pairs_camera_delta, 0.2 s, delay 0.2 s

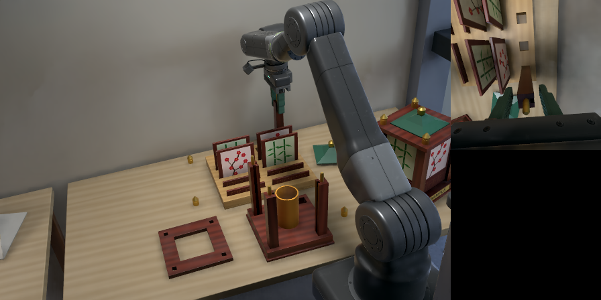R 166 -139 1461, 11 82 56, -26 -52 81, 44. Camera 899, -10 -82 -56

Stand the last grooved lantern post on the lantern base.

position x=+1 y=+10 z=+7 rotation rx=-0.1 ry=-0.2 rz=+0.1
